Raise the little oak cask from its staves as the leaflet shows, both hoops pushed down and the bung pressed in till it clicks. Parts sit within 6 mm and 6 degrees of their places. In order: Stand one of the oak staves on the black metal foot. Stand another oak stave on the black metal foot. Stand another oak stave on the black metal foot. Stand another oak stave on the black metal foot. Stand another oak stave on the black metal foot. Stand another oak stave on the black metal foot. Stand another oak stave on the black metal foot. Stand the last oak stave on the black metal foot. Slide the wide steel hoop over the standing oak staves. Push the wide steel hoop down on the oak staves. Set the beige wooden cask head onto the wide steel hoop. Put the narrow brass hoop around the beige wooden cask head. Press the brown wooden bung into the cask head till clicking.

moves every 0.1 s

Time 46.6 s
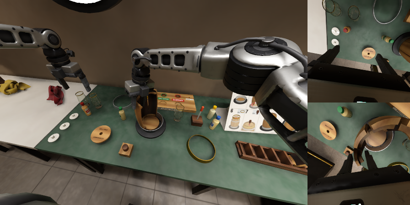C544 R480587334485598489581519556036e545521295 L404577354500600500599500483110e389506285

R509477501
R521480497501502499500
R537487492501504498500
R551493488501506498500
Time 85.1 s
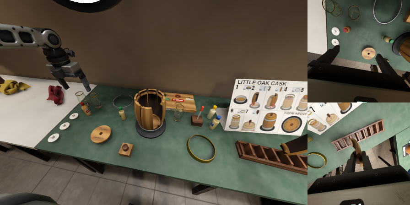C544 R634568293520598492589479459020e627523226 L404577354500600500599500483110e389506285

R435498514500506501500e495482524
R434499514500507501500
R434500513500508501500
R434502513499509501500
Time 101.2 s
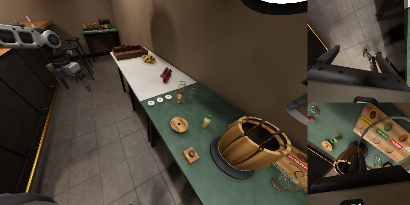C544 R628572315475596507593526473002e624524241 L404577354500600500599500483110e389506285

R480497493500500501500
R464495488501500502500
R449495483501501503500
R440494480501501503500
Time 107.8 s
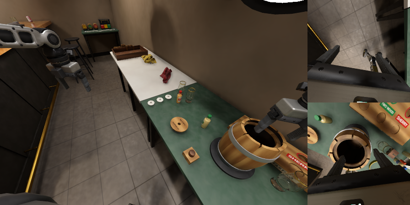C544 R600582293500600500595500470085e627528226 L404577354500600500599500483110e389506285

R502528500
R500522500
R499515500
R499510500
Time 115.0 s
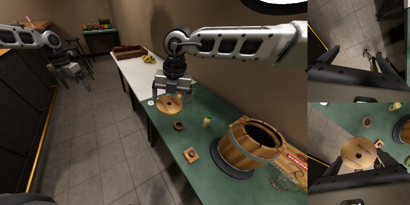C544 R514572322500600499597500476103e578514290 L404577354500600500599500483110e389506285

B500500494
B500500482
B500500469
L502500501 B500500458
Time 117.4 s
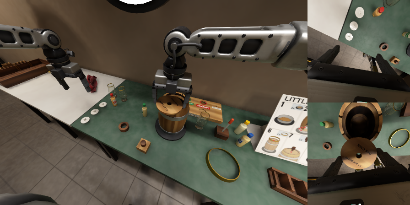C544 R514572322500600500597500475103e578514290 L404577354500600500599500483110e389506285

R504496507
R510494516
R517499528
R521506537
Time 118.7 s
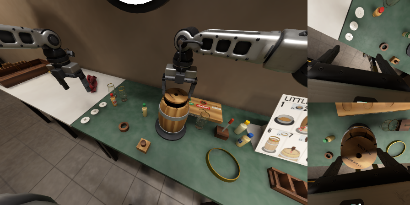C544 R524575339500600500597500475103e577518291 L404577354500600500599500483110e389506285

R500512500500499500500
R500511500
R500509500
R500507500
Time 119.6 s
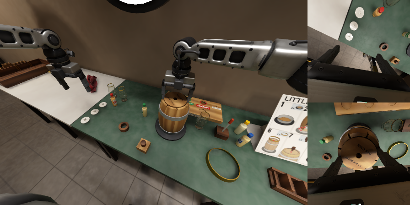C544 R524581339500600500597500476103e577521292 L404577354500600500599500483110e389506285

hold
hold
hold
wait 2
R500494500
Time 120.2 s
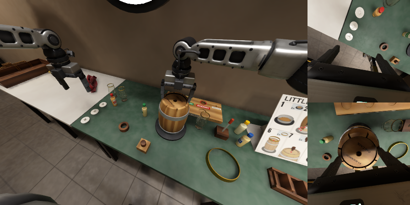C544 R524581339500600500597500476110e577521292 L404577354500600500599500483110e389506285

R502487499500501500460
R508484492500505501460
R517486483501510503460
R528489473502516504460
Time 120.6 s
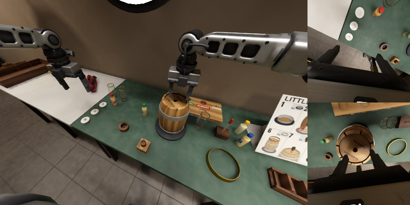C544 R528575336498600501595502469064e584518288 L404577354500600500599500483110e389506285

R536492464502521505466
R541497460503525506500
R543503460503527506500
R541515463504527505500
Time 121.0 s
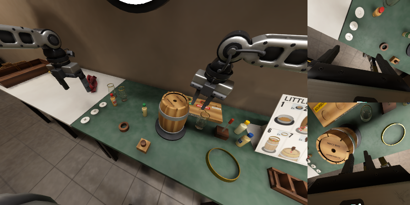C544 R545574319491599508577512438030e607518271 L404577354500600500599500483110e389506285

R538527469504527505500e538513453
R533540476503522504500
R529549481503515502500
R526554484502510501500
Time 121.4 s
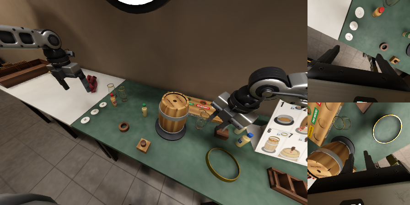C544 R559591308490598517552520417030e620526253 L404578354500600500599500483110e389506285

R525553485501508501500
R523550486501506501500
R521544488501504500500e505512485
R515532492501502500500
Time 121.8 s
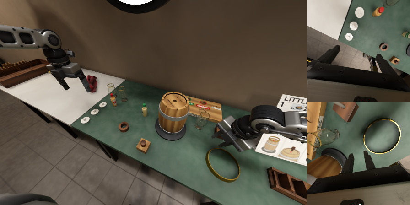C544 R569612302490598520544522413030e624534244 L404577354500600500599500483110e389506285

R509519495501501500500
R504509497
hold
hold
hold
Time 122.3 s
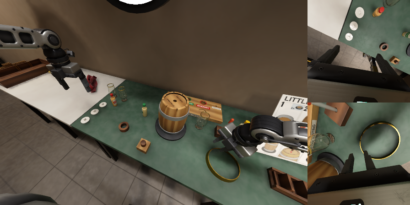C544 R572618300490597521543523413030e624535242 L404577354500600500599500483110e389506285

hold
hold
R500499501
hold
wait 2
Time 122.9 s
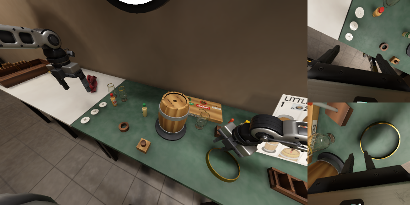C544 R572617301490597520543523413030e624535243 L404577354500600500599500483110e389506285

R500509500
R500519501500501500500
R501529502
R500533503
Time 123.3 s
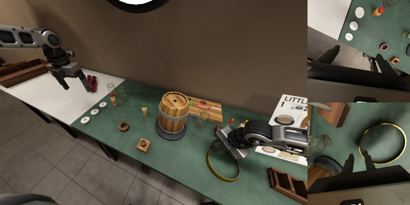C544 R572627301490597520542523412030e623538245 L404577354500600500599500483110e389506285

R499529503
R498521503
R499511502
hold
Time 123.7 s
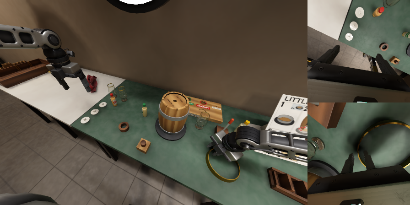C544 R572635302490597520542523412030e621543249 L404577354500600500599500483110e389506285

hold
R500499500500500500470
hold
hold
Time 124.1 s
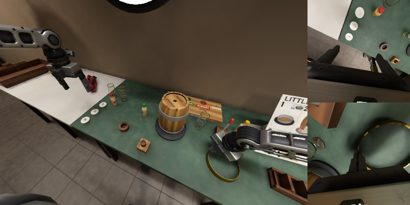C544 R571634302490597521542523412003e621543249 L404577354500600500599500483110e389506285

hold
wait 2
R500492500e501494500
R499483500e502491498
R496470504e502487498
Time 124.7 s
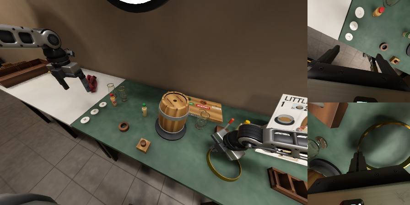C544 R571631302490597521542523412003e622540248 L404577353500600500599500483110e389506285

R492460509499501500500
R485451515499502500500
R480447519500502500500
R478444522500502500500e492479520 Le500501500
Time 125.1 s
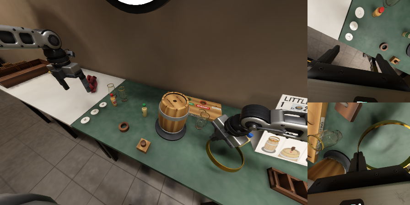C544 R566611308491597521540523411003e621534251 L404578354500600500599500483110e389506285

R478444522500502500500e488476523
R477445523500503500500
R477446524500504500500
R476447525500504500500
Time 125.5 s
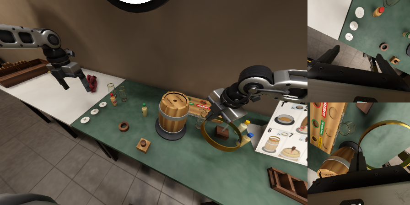C544 R556586318492597521536523409003e615523261 L404577354500600500599500483110e389506285

R473451528500504500500
R468462534500505500500
R463476540500506500500e459483537
R459491543500507500500
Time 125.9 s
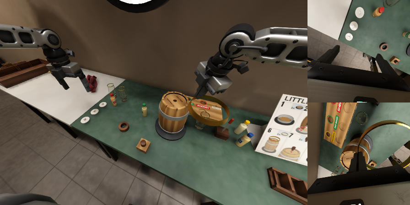C544 R542569333493598521529522407003e601515276 L404577354500600500599500483110e389506285

R458502544501507500500
R460510542501506500500
R465514537500505500500
R475512526500503500500
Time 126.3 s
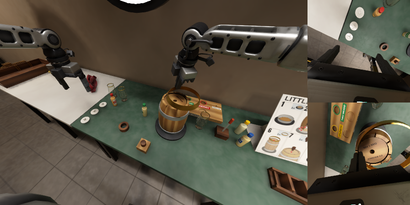C544 R525572351495598521520522404003e579517290 L404577354500600500599500483110e389506285

R486508516501502500500
R495504508
hold
hold
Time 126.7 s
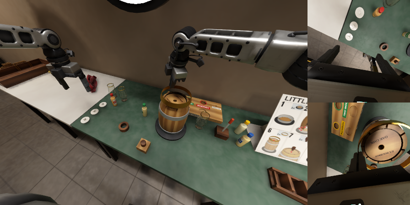C544 R521574356496597522518523404003e574518292 L404577354500600500599500483110e389506285

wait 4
R501500499
hold
R500500500
hold
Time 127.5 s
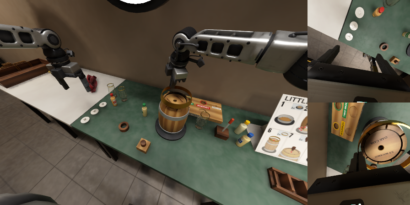C544 R521574356496597522518523404003e574518292 L404577354500600500599500483110e389506285

hold
R499504500
R499508500499500499500
R499509500
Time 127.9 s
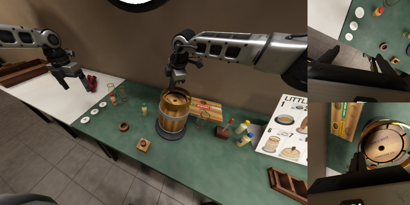C544 R521576356496597522518522404003e573519293 L404577354500600500599500483110e389506285

R500509500
R500508500
R500507500
R500504500
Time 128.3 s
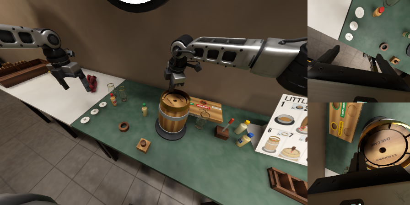C544 R520580356497598522518522404003e573521293 L404577354500600500599500483110e389506285

hold
hold
R500500500500500500513
hold
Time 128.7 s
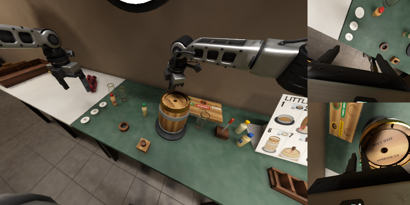C544 R520580356496597522518522404016e573521293 L404577354500600500599500483110e389506285

hold
R500501499
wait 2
R501496497500499500500
R502492495499497500540
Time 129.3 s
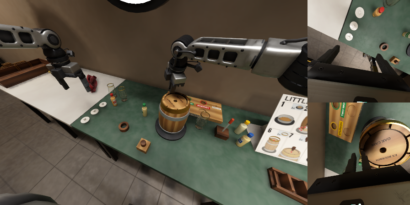C544 R521579355496598522519522404021e574521293 L404577354500600500599500483110e389506285

R503493491498495499540
R503498486497494499540
R504500484496493499534
R505500484496492499500
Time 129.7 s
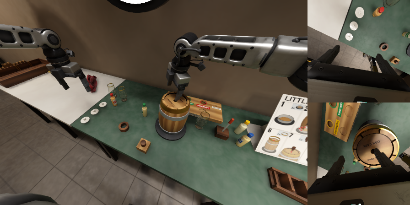C544 R522578350496598517527518405090e577520291 L404577354500600500599500483110e389506285

R505500484497492499500
R504500484497492499500
R504499484496492499500
R504499484496492499500
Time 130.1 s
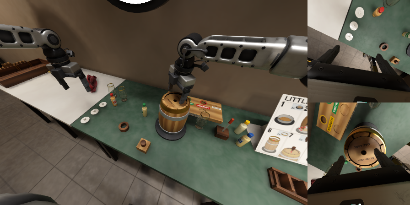C544 R524578342496599511541512409090e581519290 L404577354500600500599500483110e389506285

R505500484497492499500
R505501484497493499500
R504502487497494499500
R503504490498495499500
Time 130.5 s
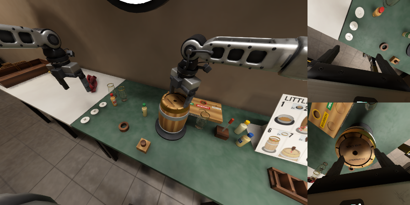C544 R526578336496600507549508413090e585519288 L404577354500600500599500483110e389506285

R502507494
R501509497
R500509499
R500507500
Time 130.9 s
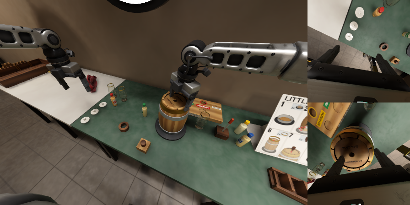C544 R526582334496600506551507414090e586521288 L404577354500600500599500483110e389506285

R500499501
R499491503499500499500
R494489509496500497500
R490492515493500496500
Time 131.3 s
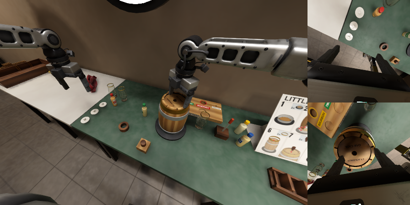C544 R525579337499600502551502414090e582520289 L404577354500600500599500483110e389506285

R488498518493500496500
R490503517494500496500
R494508510496500497500
R498510503
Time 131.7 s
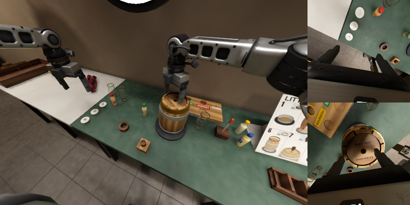C544 R521580343504600494551492414090e569522294 L404577354500600500599500483110e389506285

R501510500
R501511499
R501511499
hold
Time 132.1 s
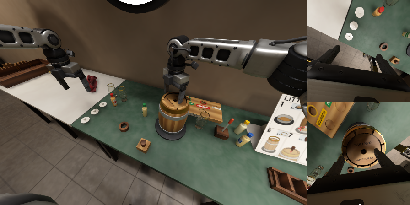C544 R521581343503600496551495414089e570522294 L404577354500600500599500483110e389506286

hold
R501504499
R500497498497499499500
R495491492498497499500
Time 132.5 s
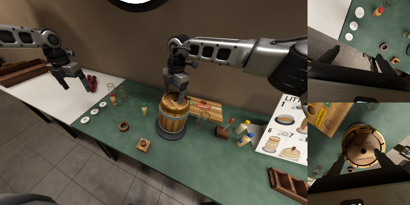C544 R521580342503600495552494415090e570522294 L404577353500600500599500483110e389506285

R488487483499494500460
R478490471500489500500
R470498463501484500500
R465509460501480501500
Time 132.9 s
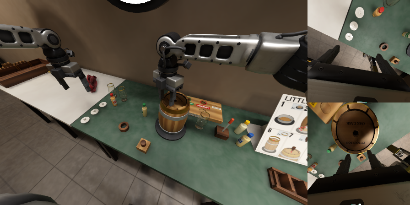C544 R510577329504600497568495427050e570519293 L404577354500600500599500483110e389506285

R465521461500478501500e489504503
R467535467500477502500
R470545474501476502500
R472549478501474502500
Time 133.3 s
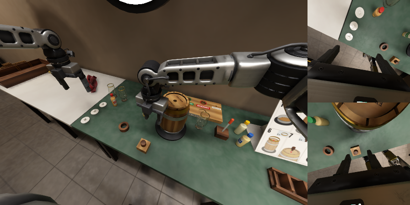C544 R496594316503600499589497455050e563524295 L404577354500600500599500483110e389506285

R473548479500473502500
R476543482500476502500
R480536486501480502500
R486526490501486501500
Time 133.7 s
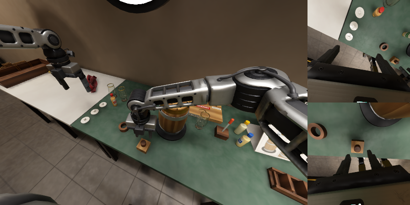C544 R486612308501600500599499488050e554535296 L404577354500600500599500483110e389506285

R491515494500492501500
R496507498
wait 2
R500499500
hold
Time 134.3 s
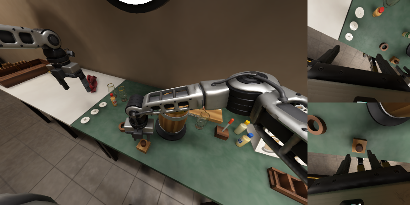C544 R484614307500600500600500493050e552538296 L404577354500600500599500483110e389506285

hold
R501507501
R502515501
R501522501
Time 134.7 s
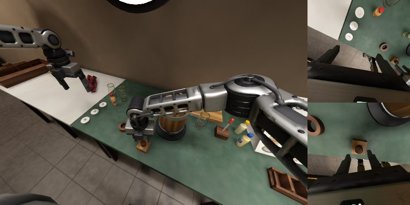C544 R485619308500600500600500492050e552540296 L404577354500600500599500483110e389506285

R501526501
R500523501
R500518500
R500509500
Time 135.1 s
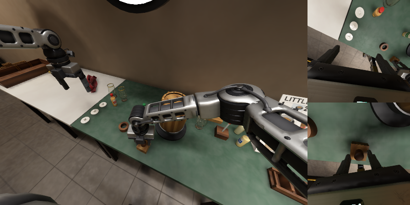C544 R485627308500600500600500492050e550545295 L404577354500600500599500483110e389506285

hold
R500500500
R500500500500500500460
R500500500500500500460
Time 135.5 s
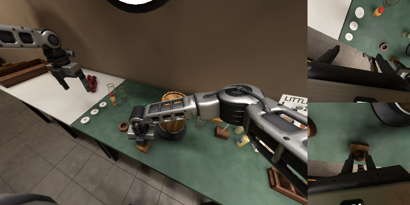C544 R485628308500600500600500493026e550546295 L404577354500600500599500483110e389506285

R500500500500500500468
hold
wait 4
R500492500
R501483500
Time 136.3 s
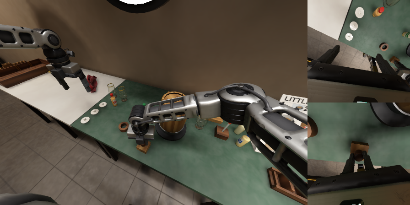C544 R485626308500600500600500493025e551545295 L404577354500600500599500483110e389506285

R502470501
R503458502
R510449505
R518444508500499500500
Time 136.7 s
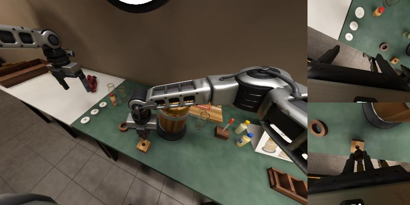C544 R488606310500600500600500493025e556535296 L404577354500600500599500483110e389506285

R525443511
R527445512499499500500
R529447514499498500500
R530448516500498499500
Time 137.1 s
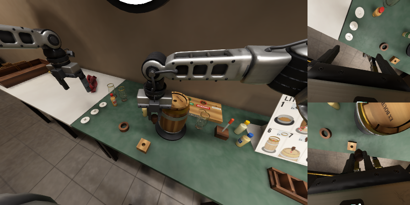C544 R501582315500600500600500495025e568522294 L404577354500600500599500483110e389506285

R532452518500498499500
R533458521500498500500
R531474524500497500500
R528491527500496500500
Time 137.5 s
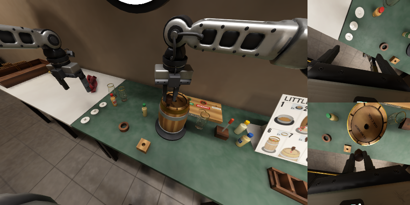C544 R514567325500600500600500499025e577515290 L404577354500600500599500483110e389506285

R526505533500497499500
R524512537500498499500
R517512530
R510508519
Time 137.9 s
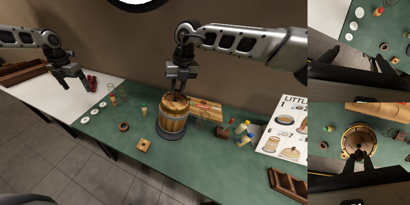C544 R524571338500600500600500502025e578518291 L404577354500600500599500483110e389506285

R504504509
hold
hold
hold
R499505500
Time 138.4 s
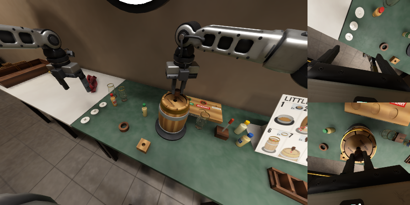C544 R524571340500600500600500502025e577519291 L404577354500600500599500483110e389506285

R499510500
R499512499
R499512499
R500511500500500501500
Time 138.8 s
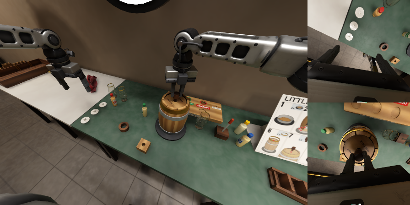C544 R524576339500600500600500502025e578521291 L404577354500600500599500483110e389506285

R500511500
R500511500
R500513501
R500514501
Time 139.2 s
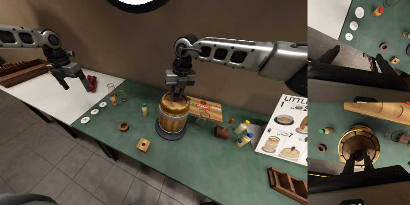C544 R524579340499600500600501502025e578523292 L404577354500600500599500483110e389506285

R500516500
R500518500
R500519501
R500516500
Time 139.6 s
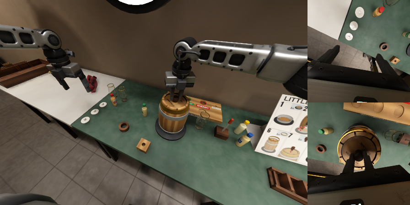C544 R524581340500600501600500502025e578524292 L404577354500600500599500483110e389506286

hold
hold
R500512500
R500508500
